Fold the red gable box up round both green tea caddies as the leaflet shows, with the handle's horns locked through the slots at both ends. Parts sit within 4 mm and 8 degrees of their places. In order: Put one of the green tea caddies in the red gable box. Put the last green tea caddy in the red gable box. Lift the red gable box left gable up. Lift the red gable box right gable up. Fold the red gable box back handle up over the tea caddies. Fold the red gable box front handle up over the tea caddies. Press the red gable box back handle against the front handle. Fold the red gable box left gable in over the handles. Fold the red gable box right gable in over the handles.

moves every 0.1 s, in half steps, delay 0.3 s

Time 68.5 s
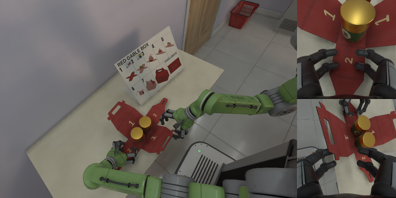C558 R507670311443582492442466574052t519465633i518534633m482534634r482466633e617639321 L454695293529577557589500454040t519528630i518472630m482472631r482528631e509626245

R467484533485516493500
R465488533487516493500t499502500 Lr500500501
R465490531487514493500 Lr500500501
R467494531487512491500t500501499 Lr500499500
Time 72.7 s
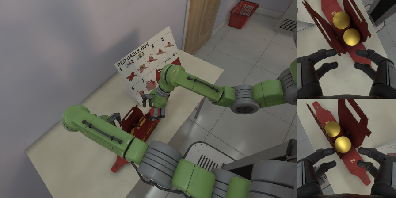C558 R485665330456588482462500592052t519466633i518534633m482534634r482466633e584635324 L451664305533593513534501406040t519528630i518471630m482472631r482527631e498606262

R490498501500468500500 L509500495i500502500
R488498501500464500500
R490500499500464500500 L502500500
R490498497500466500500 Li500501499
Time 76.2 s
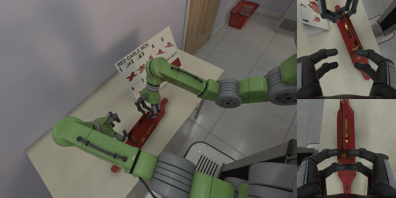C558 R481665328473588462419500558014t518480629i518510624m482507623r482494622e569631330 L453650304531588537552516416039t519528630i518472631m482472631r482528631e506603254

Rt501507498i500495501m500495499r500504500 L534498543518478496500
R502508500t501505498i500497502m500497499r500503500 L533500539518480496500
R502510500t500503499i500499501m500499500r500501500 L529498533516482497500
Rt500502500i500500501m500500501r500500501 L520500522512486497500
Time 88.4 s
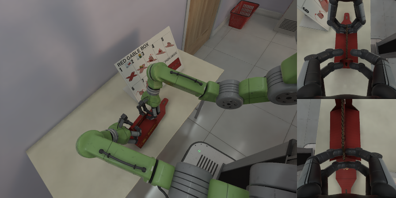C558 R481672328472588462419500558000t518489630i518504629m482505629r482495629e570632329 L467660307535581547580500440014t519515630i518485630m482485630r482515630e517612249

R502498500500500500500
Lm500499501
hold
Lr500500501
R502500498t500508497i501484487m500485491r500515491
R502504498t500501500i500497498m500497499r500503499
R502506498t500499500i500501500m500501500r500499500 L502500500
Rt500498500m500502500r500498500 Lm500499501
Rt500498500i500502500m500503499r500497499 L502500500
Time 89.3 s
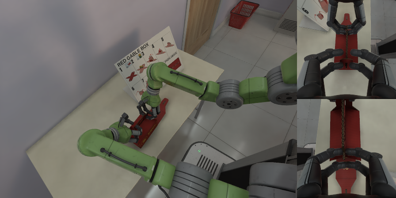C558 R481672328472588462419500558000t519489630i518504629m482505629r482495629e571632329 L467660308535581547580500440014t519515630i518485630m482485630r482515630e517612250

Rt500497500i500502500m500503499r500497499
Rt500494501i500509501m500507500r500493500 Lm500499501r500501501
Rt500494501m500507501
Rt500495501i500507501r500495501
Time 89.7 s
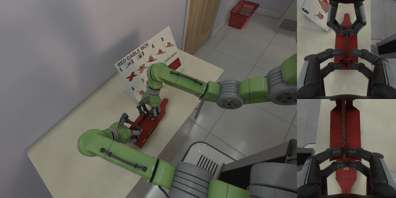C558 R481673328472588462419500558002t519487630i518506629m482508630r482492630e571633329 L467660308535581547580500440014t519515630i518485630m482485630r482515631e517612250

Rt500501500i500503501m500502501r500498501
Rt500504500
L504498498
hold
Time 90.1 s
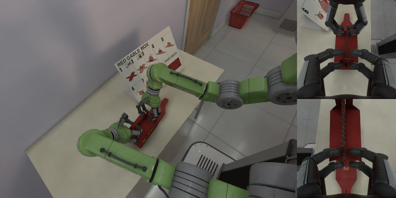C558 R481673328472588462419500558016t519481631i518514630m482514630r482486630e571633329 L467660308535581547580500440014t519515630i518485630m482485631r482515631e517612250

hold
R506494505 Lr500500499
R513484515t499501500
R527476531496500502500
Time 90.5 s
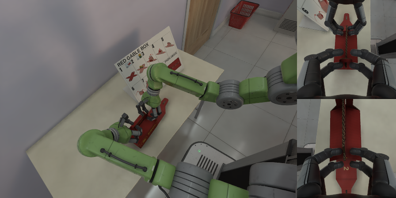C558 R481673328472588462419500558014t519484631i518515630m482515631r482485630e571633329 L467660307535581547580500440014t519515630i518485630m482484631r482515631e517612249

R545472552494500503500 Lm500501500
R560478570491502505500
R567492582491502507500
R568514585491500507500
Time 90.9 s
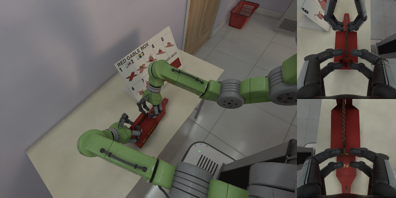C558 R483670331472588461419500558013t518485631i518515630m482515631r482485630e572632330 L467660307535581547580500440014t519515630i518485630m482484631r482515630e517612249

R563540580491500505500
R557560574494500501500
R554570569496500502500
R547574561498500502500 Lm500500499
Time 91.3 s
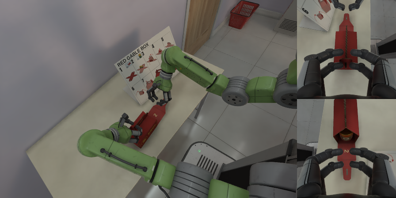C558 R496669347467583456419499559013t518485631i518515631m482515631r482485630e580632333 L467660307535581547580500440014t519515630i518485630m482485631r482515630e517612249

R532576541
R516572520
R499558494 Lm500499500
R484534474
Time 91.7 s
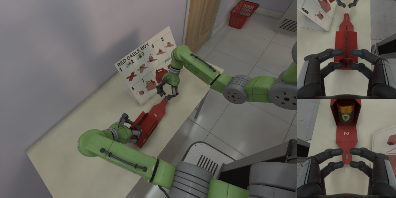C558 R507682362465581452419500559013t518485631i518515631m482515631r482485630e583635337 L467660308535581547580500440014t519515630i518485630m482486631r482515630e517612249

R477500466
R475468464
R479436468e497496490
R483418470e497492494
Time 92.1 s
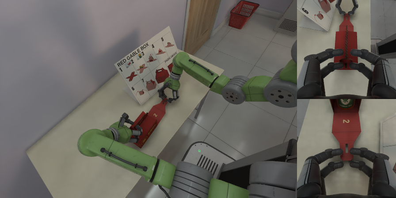C558 R507695362466581452419501559013t518485631i518515631m482515631r482485630e583638337 L467660308535581547580500440014t519515630i518485630m482485630r482515630e517612249

R479414468
R473420461
R468426455
R463432446
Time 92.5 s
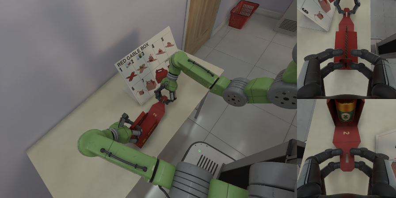C558 R502684355465581453420500559013t518485631i518515631m482515631r482485630e583637335 L467660308535581547580500440014t519515630i518485630m482485630r482515630e517612249

R457442442
R459454442
R466468453
R479480468498500502500
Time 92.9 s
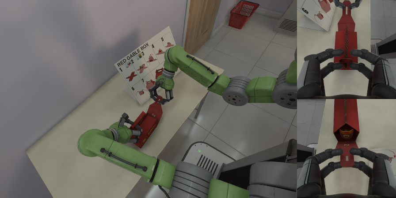C558 R496668346465581453420500559013t518485631i518515631m482515631r482485630e580633333 L467660308535581547580500440014t519515630i518485630m482485630r482515630e517612249

R492492483
hold
hold
hold
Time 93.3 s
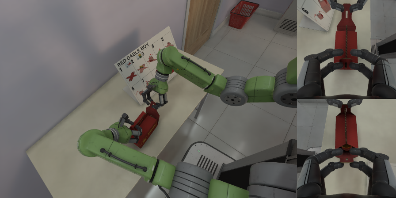C558 R488661336465581453419500559013t518485631i518515631m482515631r482485630e576631332 L467660308535581547580500440014t519515630i518485630m482485630r482515630e517612249

R502498500
hold
hold
hold
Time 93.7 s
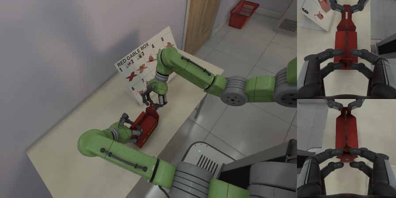C558 R488661336465581453419500559013t518485631i518515631m482515631r482485630e576631332 L467660308535581547580500440014t519515630i518485630m482485630r482515630e517612249

R493496487
R484494476
R479492470
R480492472
R482494472
R484496474
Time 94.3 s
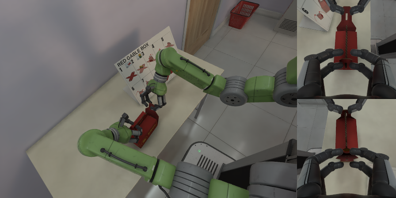C558 R486660334465581452419500559013t518485631i518515631m482515631r482485630e575631332 L467660308535581547580500440014t519515630i518485630m482485630r482515630e517612249

R486498477 L502498498
R488498481
R491498485
R493500487
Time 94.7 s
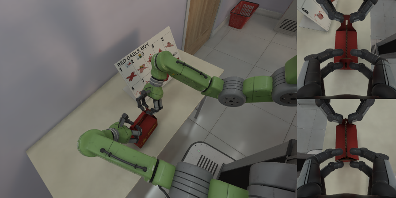C558 R482659328465581453419500559013t518485631i518515631m482515631r482485630e573630331 L467660308535581547580500440014t519515630i518485630m482485630r482515630e517612249

R493502487
R493502487
R493502487
R495502489
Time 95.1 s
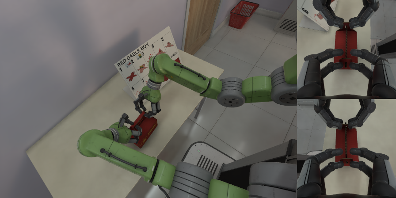C558 R479660325465581453419500559013t518485631i518515631m482515631r482485630e571630330 L467660307535581547580500440014t519515630i518485630m482485630r482515630e517612249

Rm500501500
R500500496 Lm500500501
Lr500500501
hold
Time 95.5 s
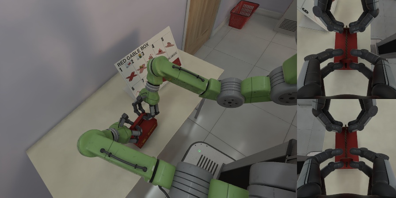C558 R478660322465581453419500559013t518485631i518515631m482514630r482485630e570630329 L467660307535581547580500440014t519515630i518485630m482485630r482515630e517612249

R502498500t501497500i500503500m500504501r500496501 L500498498t500503500i500496500m500497501r500504501
R511492511t501491500i500509500m500511501r500489501 L493494487t500508500i500491500m500490501r500510501
R522486526t500486500i500514500m500518500r500482501 L482486474t500513501i500486500m500484500r500516500
R532478541t500485501i500515501m500516501r500484501e513502511 L474478459502498498500t500514502i500485502m500484501r500515501
R540472550498502502500m500509501r500490501 L466472451502496498500m500490501e475492490
R547464561493506505500i500506501r500496501e509498509 L457464440504494496500i500494501e469488485
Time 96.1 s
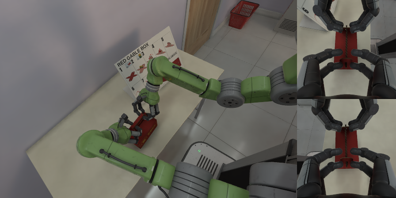C558 R478660323465581452419500559020t519482631i518518631m482519631r482482631e571630329 L466660306535581547580500440021t519519631i518482630m482482631r482518631e517612249

R554460567491508505500e529494515 L452460433507492495500t500502500e477492490
R552460567491508507500 L452462433509492495500
R549466561491508505500 L457466440509492495500
R536474546494506503500 L470474455506494497500
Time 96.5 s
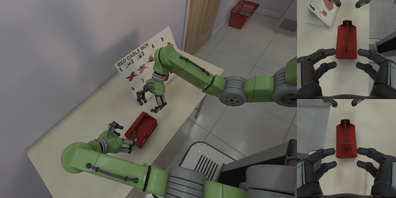C558 R486654333463579452421500561049t519467632i518532631m482533632r482467632e575630332 L459654296535579550582500443048t519532632i518468632m482468632r482533632e512609247

R523484528 L482482472502496498500
R513492515e499496506 L493490487e488480497
R506496505500500500500e498500504 L498494498500500500500
Re500498500 L502498500e498498502
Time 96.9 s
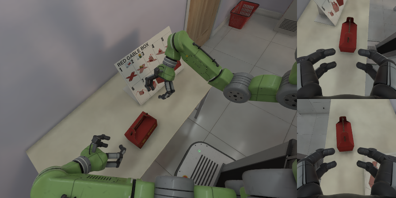C558 R495647345456575450424500566050t519467632i518533632m482533632r482467632e580628334 L450647284535575557585500447050t519533632i518467632m482467632r482533632e505605242

Re500500500 Le498500500
hold
hold
hold
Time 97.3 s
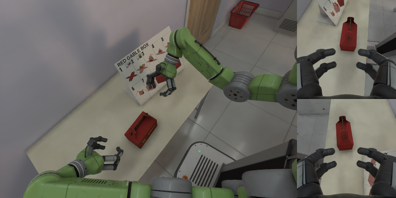C558 R496646347456574450425500566050t519467632i518533632m482533632r482467632e581628335 L448646283535574557585500448050t519533632i518467632m482467632r482533632e504602242

hold
hold
hold
hold
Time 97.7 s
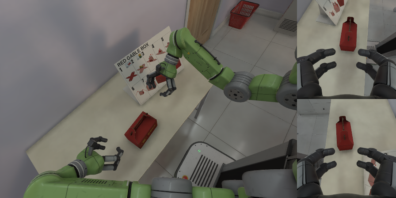C558 R496646347456574450425500566050t519467632i518533632m482533632r482467632e581628335 L449646283535575557585500448050t519533632i518467632m482467632r482533632e504602242

hold
hold
hold
hold
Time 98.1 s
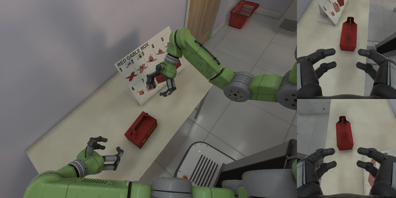C558 R496646347456574450425500566050t519467632i518533632m482533632r482467632e581628335 L449646283535575557585500448050t519533632i518467632m482467632r482533632e504602242

hold
hold
hold
hold
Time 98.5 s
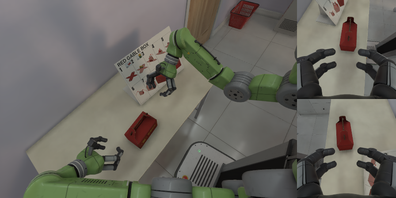C558 R496646347456574450425500566050t519467632i518533632m482533632r482467632e581628335 L449646283535575557585500448050t519533632i518467632m482467632r482533632e504602242

done
